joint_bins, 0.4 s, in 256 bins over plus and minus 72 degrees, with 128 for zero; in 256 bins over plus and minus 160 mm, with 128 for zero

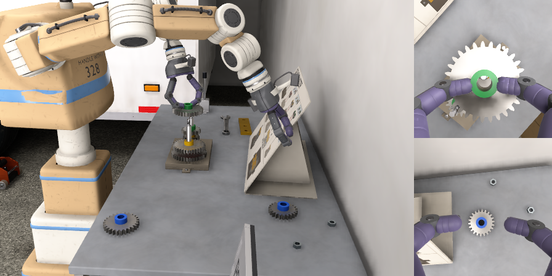R joints 112 23 -119 60 -59 3 -131, 641 -329 191, 52 -9 -85, -17 -99 0, 44, tips 0 -30 130, 0 30 130. L joints 123 -2 -107 104 -54 7 -119, 375 -36 175, 25 -27 -93, -75 -66 -1, 23, tips 0 21 130, 0 -18 131. Torso joints 484. Base. Camera 497 -1280 562, -5 93 -36, 100 6 1

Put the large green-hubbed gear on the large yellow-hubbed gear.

128 128 128 128 128 128 128 88 128 128 128 128 128 128 125 127 126 127 131 126 123 16 128 128 128 128 128 128 128 128 128 128
